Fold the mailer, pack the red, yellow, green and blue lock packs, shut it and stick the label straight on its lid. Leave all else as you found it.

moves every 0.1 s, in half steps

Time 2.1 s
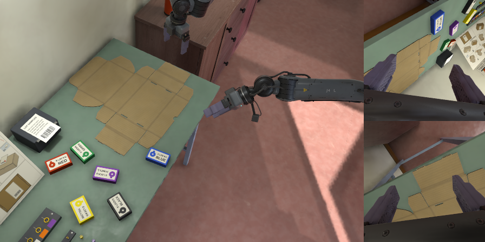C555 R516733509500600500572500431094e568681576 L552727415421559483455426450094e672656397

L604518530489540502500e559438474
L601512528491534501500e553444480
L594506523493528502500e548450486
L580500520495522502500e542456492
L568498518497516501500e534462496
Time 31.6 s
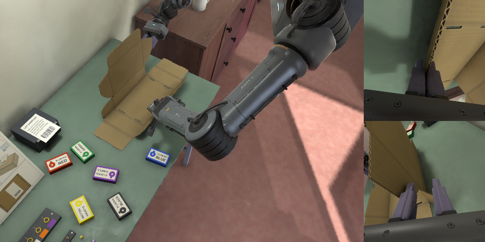C555 R484735501458544421423529557029e552640569 L501755432487585550420461545007e534648342

R587492540511496498500e550460558 L499504504485500473500
R588496504521492495500e547462550 L499504504485500473500
R586502467528490494500e533466536 L499506502487500473500
R583506442534488494500e511478517 L499506502487500473500
R573508421535486492500e486488497 L500508500487500473500
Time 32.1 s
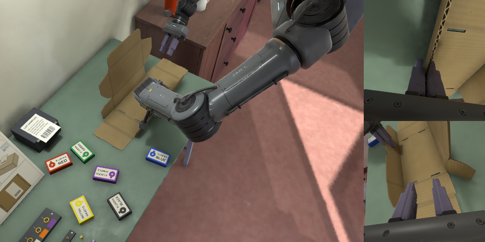C555 R508735496466564431420519556029e561631581 L499754433507592539414486549007e525646352

R560506412535488492500e461496479 L503508499487500473500
R549508405534488494500e441506458 L504508500488500476500
R539514404534488494500e424512436 L505508498490500481500
R516524403535488492500e409518409
R493536407533490493500 L510510495498500495500
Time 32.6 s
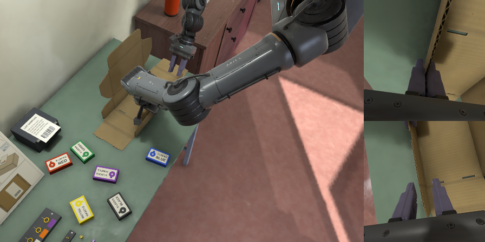C555 R517739473477584450414507551029e544633566 L498754433520593532413501549007e519645363

R482558420521494495500
R483578438508498497470
R488570459
R490550475
R495526490
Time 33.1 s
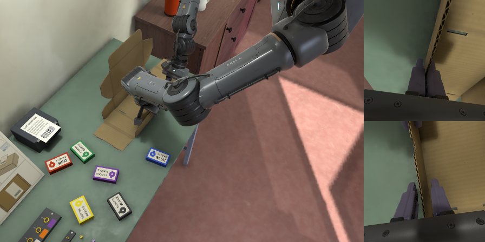C555 R512755457480588458413504549026e536645545 L499754433520593531413502550007e519645363

hold
hold
hold
R502500501500500500500
hold
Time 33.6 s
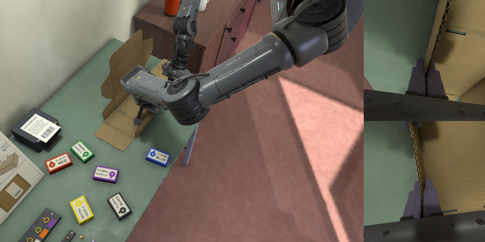C555 R512756457479588458413503549007e536645544 L499754433520593531413503549007e519645363

R502500501
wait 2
L507510498499500497523
hold
L507510498501500498500
hold
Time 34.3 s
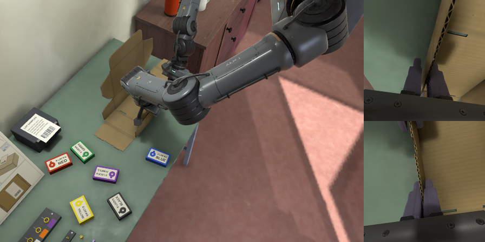C555 R512756457479588458413503549007e536645544 L499755433521593531413504549022e519645363

hold
hold
L498488499503504503500
L500472500505510510500
L498454499507516516500
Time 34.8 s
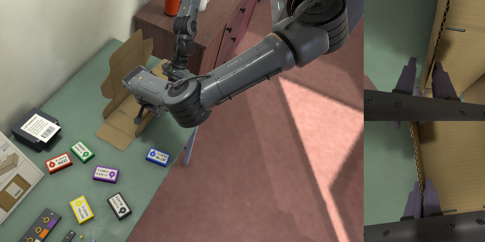C555 R512756457479588458413503549007e536645544 L499751433518593532416498554030e520644361

L498442499510520519500
R500500500498500499500 L491436495513524522500
R500496500494500500500 L485438490512524524500
R499492502491500501500 L467442481512524524500e505456455
R501492503489500500500 L446444468511524521500
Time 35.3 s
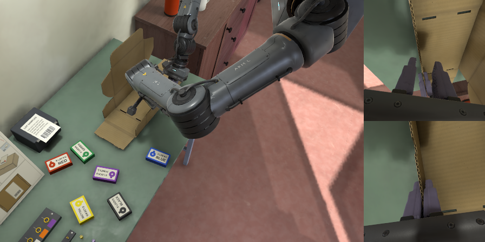C555 R512755457479587456413504549007e536645546 L495736430507592538430477568030e521634347

R501490503487500499500 L429448457511522521470
R501490503487500501500 L420454452511522521500
R501492503489500502500 L415478459510520519500
R502494501491500501500 L412510477507516516500
R501496503494500500500 L411530491508514514500
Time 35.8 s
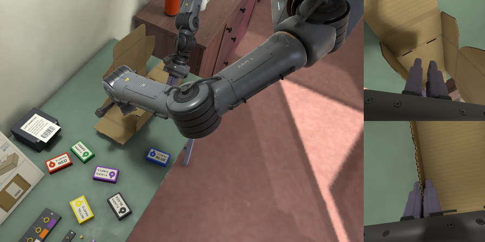C555 R513752458478582448413507548007e539644550 L471729420498588547452458577005e521627343

L410534493508514514500
R501500498 L410536495507514516500
L411540504507514516500
L421544517507514516500
L435542530505512515500
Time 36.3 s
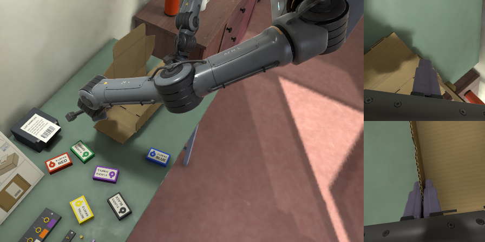C555 R513752458478582447413508548007e539644551 L448740421494584554470447579000e514635364

L448542536504510512500e491540617
L462532537502506507500e502538610
R500500500 L478520534
L489510522
hold
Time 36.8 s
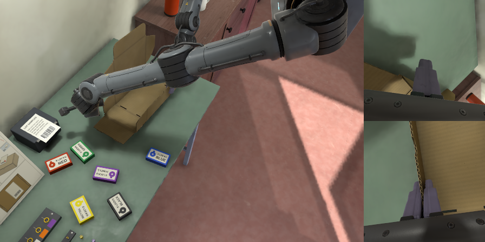C555 R513752458478582447413508548007e539645551 L440745429492583555475445580000e514644390

L499502497
hold
L503502503
L511504511
L518508515
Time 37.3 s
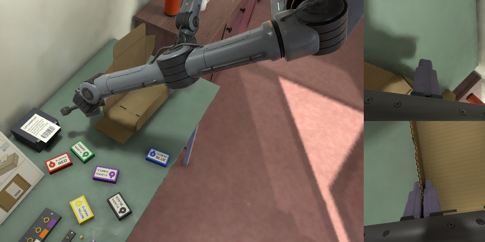C555 R513752458478582447413508548007e539645551 L442746430492583555475445580000e514644389

L528508506
L538506495
L553502473
L569502465
L576504476
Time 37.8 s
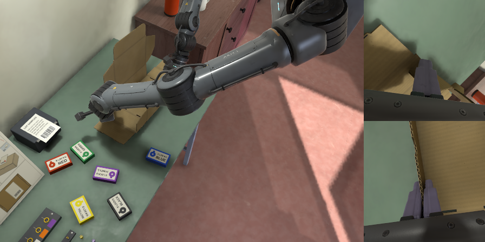C555 R513752458479582447412508548007e539645551 L456747425492584554475445580000e515640367

L575508501
L568510524
L563510537
L548510548
L532512562e497510525
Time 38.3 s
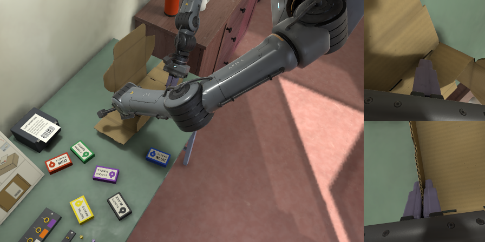C555 R513752458478582447413508548007e539645551 L472750434492583555475445580000e520642357

L513510572
L498506572
L488504553
L487502529
L492500510
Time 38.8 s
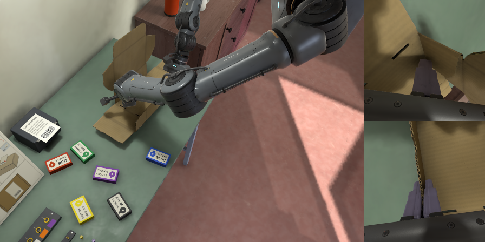C555 R512752458478582447413508549007e539645551 L471752448492583555475445580000e517645368

L498498499502500501500
L508496479
L518494460
L513488439
L503482426
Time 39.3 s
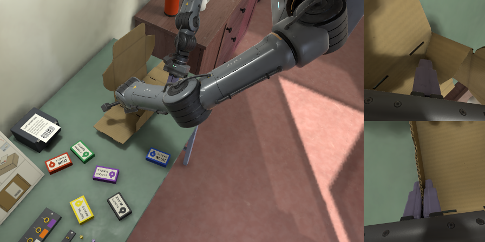C555 R513752458478582447413508548007e539645551 L473749438492583555475445579000e519643360

L490476421
L487474418
L500474416
L514478415
L522480416e526466439
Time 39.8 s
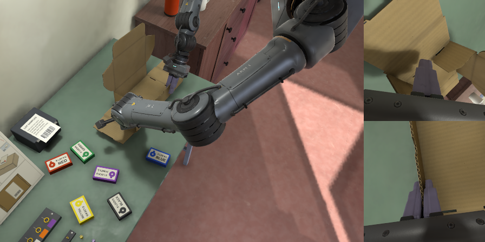C555 R513752458478582447413508548007e539645551 L473743415492583555475445579000e524636344

L526482422
L535488438
L548496454
L553500473
L550502487
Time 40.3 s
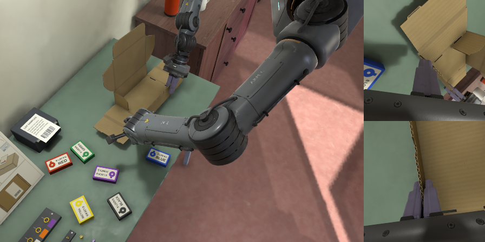C555 R513752458478582447413508548007e539645551 L485740402492583555475445579000e533630330

L538506506
L525508525
L503506536
L484504537
L465504540
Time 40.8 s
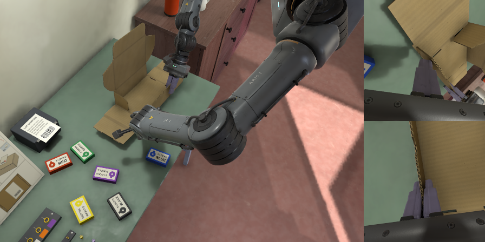C555 R513752458478582447413508548007e539645551 L487742409492583555475445579000e533632331

L455504549
L463506563
L481508572
L504508572e475514542
L523508569
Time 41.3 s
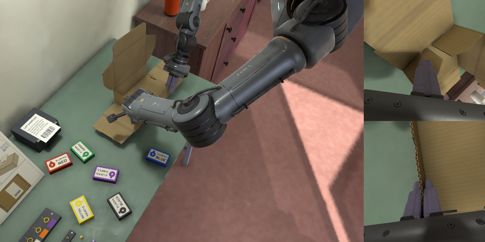C555 R513752459477582448413507549007e540645551 L481744427492583555475445580000e525636343

L544508564
L556508549
L547506529
L532504512
hold
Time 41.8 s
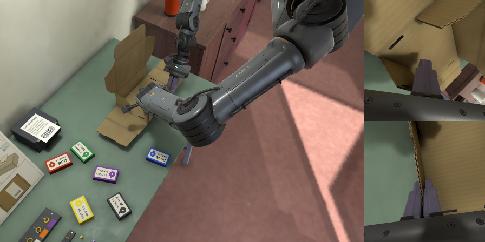C555 R514753458480582447412508546007e539644551 L491745436491583555476444579000e525640346

hold
L507504498
hold
L501502496500502500500
L482498486502506505500
L460496471504510512500
L444492451505514519500
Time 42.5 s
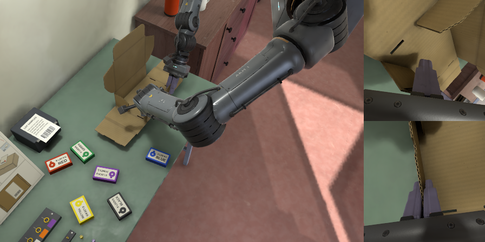C555 R513752458479582447412508547007e539644551 L487745434490582557482442579000e525639345

L445490442507518522500
L464492443505516519500
L488498448506514517500
L522506444508514518500
L547510434507518522500
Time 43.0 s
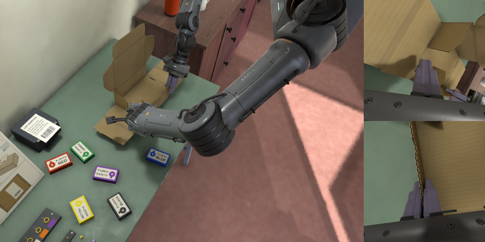C555 R512752458478582447413508548007e539645551 L481744418485575564505436577000e530636337

L553514435507518522500
L546518443507516520500
L530530460507516520500
L514544475506514517500
L501552492507512516500
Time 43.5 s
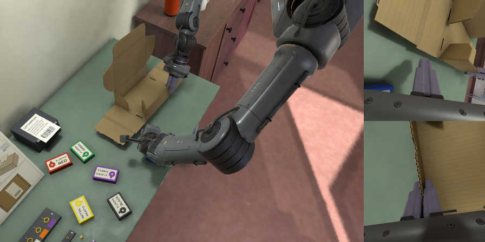C555 R513752458478582447413507548007e539645551 L491751405481568571529435570000e539639330

L489552502505512515500
L470538516503508510500
L454514529501504503540e472520545
R498504499501500496500 L461478530500504494540e466488526
R497510497505502493500 L475448527500508489540
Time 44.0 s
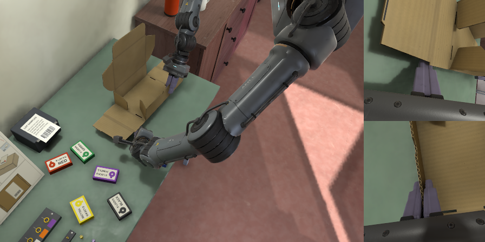C555 R512753459478583448414508550007e539645550 L484757410484565574538435566000e534645340

R503512493507496492500 L480436524500508489540
R508516495510494491500 L482434530500506489540
R505516498512494492500 L483434534500504494530
R501514496511496494500 L484442537498502499500
R500508500507498494500 L493462536492500505500
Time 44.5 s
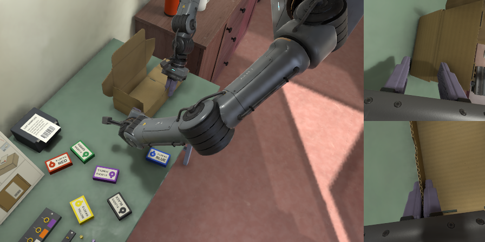C555 R512755457482587455413507550007e536645545 L479741417491567574537433565049e528635338

L497482542486500509500
R502502501 L498498549478498513500
L495510552474498518500
L492524548471498519500
L490532543471498519500
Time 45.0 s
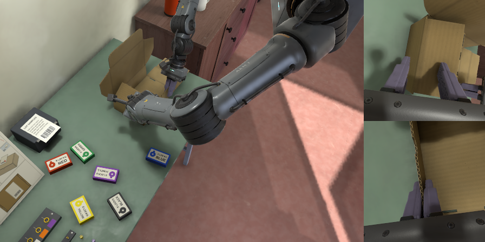C555 R512756458482588456414507550007e536645545 L477741429481579558544454577049e523633344

R503500497 L486534531472498521500
L484536519472498523500e479514550
L482536512472496523500e481514550
L481534510474496524500
L481534505474498524500
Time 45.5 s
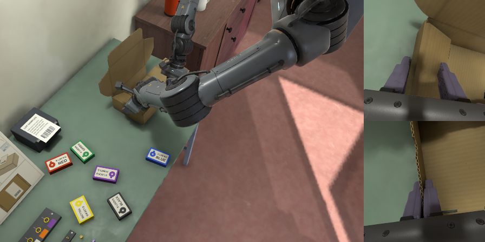C555 R511756458481588457414507551007e536645545 L474748435465585539549481585050e517637357

L483534500474498522484
L483526500480498518500
L485518501486500514476
L486512497489500511500
L486510492491498507460
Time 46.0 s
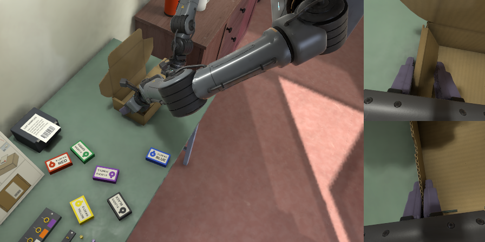C555 R512756458482588456414507550007e536645545 L469755435450584522549507587030e516641366

L491508496497500503490
L497506501500500500491
L498506499500498500493
L497506497500498500493
L497502497500498500480
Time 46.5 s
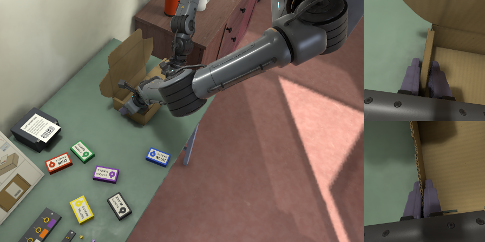C555 R512756457482588456414507550007e536645545 L468756434450584522550507586020e516642366

hold
hold
hold
hold
hold
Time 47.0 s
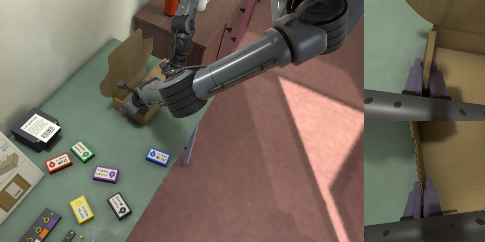C555 R512756457482588456414507550007e536645545 L468756434451584524550504587013e517641365

hold
R503502499499498497523
hold
hold
hold
hold
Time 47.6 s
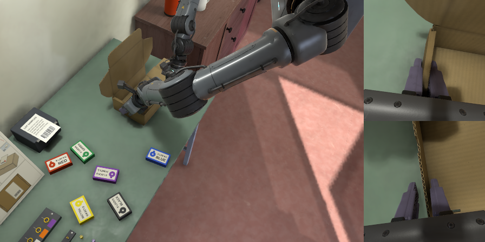C555 R512756457483588456413508549030e536645545 L468756434451583524550504587013e517641365

hold
hold
hold
R500490500499504497500
R500472500496512494500
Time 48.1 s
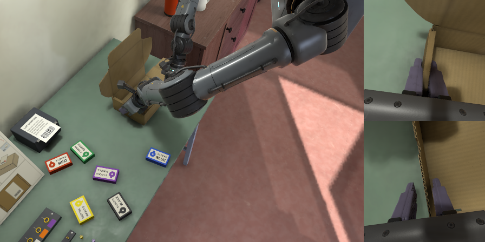C555 R512754457484588455415510551030e536645545 L468755434451583524549504587012e517642365

R499454502495522492500
R497440503491528490500
R495438507490530487500 L503504493496498500500
R490442513490532487500e508476535 L507504488501494498500
R488450515490534487500 L510502480508490495500
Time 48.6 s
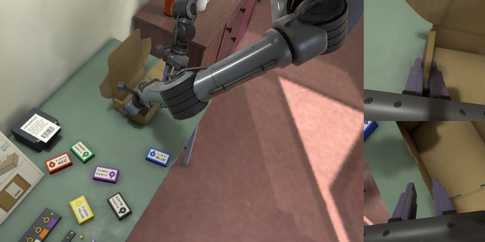C555 R511740459480586453431522569030e538639554 L468756433451583525548502588012e517642364

R488464515490532487500 L514500475516488491500
R487476516490532487470 L516500474521486489500
R485480518490532487500 L519500473521484491500
R483480521490532487500 L519500469514480492500
R482482525490532487500 L518500464506476496500
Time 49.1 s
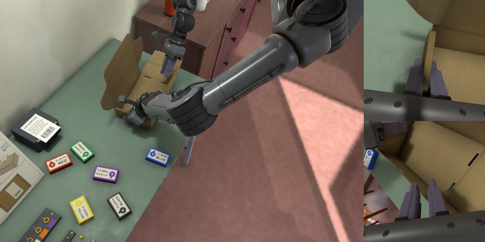C555 R506732465475584452462537585010e543637562 L473756424452583529531485594012e522642354

R481484527490532487500 L519500462503474499500
R481486527490532487500 L520500460500472500500
R479484526490532487500 L517500466500476500500
R478484528490532487500 L512500475500482500500
R478486528490532487500 L508500486500488500500
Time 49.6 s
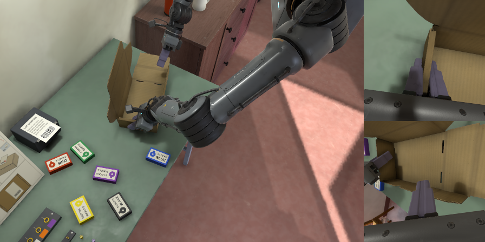C555 R501727472471583452494548587000e548636568 L477756416447583518510485598012e526643348

R478486528490532487500 L502500494
R470494533491530486500
R456510543489528485500
R447522548489526485500e500498500
R446526550488526482500 L500500500
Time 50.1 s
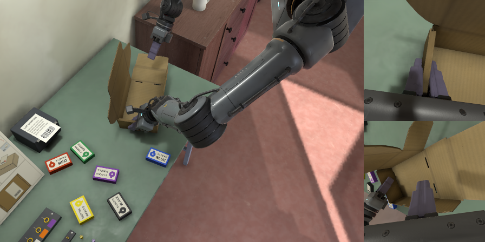C555 R490729483469582452525556579000e550636570 L478756415447583518509485598012e527644347

R443526547488526482500
R445528543488526482500
R443526536487526484500
R439528530489526485500
R435528518489526485500
